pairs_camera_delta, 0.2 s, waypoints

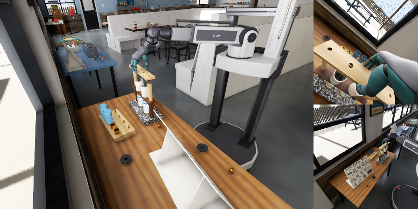R -102 -217 1042, 4 84 54, -88 28 -37, 51, tips 15 13 122, 24 78 123, 6 79 123, -7 28 64, -17 31 56. Base. Camera 683, -4 -85 -53

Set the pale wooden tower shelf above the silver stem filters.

position x=+0 y=+3 z=+0 rotation rx=+0.4 ry=-0.1 rz=+0.2 grip=-15 thumb thumb_x=+2 thumb_y=+22 thumb_z=-4 index index_x=-1 index_y=-13 index_z=-2 middle middle_x=+0 middle_y=-11 middle_z=-3 ring ring_x=+0 ring_y=+0 ring_z=-1 little little_x=+0 little_y=+0 little_z=+1 | base forward=+0 left=+0 turn_left=+0.0
